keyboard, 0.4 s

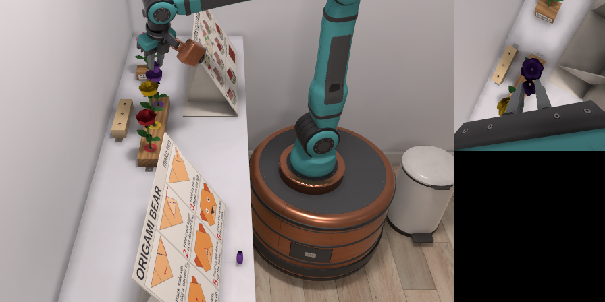R -223 830 1318, -16 97 19, 75 0 66, 22. Base. Camera 1048, 0 67 74, 100 0 0

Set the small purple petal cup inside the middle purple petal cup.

> x1
